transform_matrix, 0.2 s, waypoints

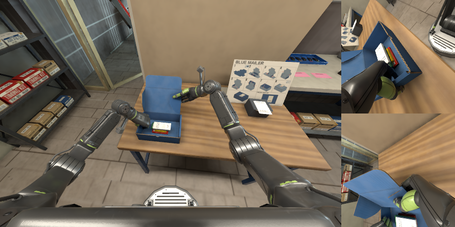R 611 -22 172, -10 94 -32, 77 -14 -63, 4, tips 13 37 124, 18 54 125, 1 56 124, -14 60 120, -27 64 109. L 486 174 28, 24 23 -94, 4 97 25, 0, tips 16 -33 124, 17 -51 121, 6 -45 63, -10 -45 57, -22 -42 51. Base. Head 0 50. Camera 98 0 624, 64 0 -77, 0 -100 0
right matrix: 0.635 0.766 -0.096 0.611 0.306 -0.136 0.942 -0.022 0.709 -0.628 -0.321 0.172; gripper: 0.004; thumb: 0.013 0.037 0.124; index: 0.018 0.054 0.125; middle: 0.001 0.056 0.124; ring: -0.014 0.060 0.120; little: -0.027 0.064 0.109
left matrix: -0.970 0.036 0.242 0.486 0.093 0.968 0.232 0.174 -0.226 0.247 -0.942 0.028; gripper: 0.000; thumb: 0.016 -0.033 0.124; index: 0.017 -0.051 0.121; middle: 0.006 -0.045 0.063; ring: -0.010 -0.045 0.057; little: -0.022 -0.042 0.051
base: 0.000 0.000 0.000
head: 0.000 0.872

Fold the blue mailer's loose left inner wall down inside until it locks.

right matrix: 0.755 0.638 -0.152 0.625 0.301 -0.130 0.945 -0.025 0.583 -0.759 -0.290 0.158; gripper: 0.000; thumb: 0.020 0.070 0.107; index: 0.020 0.038 0.117; middle: 0.005 0.041 0.115; ring: -0.013 0.059 0.120
left matrix: -0.990 0.066 0.124 0.486 0.095 0.966 0.240 0.174 -0.104 0.249 -0.963 0.023; thumb: 0.018 -0.056 0.116; index: 0.018 -0.045 0.118; ring: -0.010 -0.044 0.056; little: -0.021 -0.042 0.051
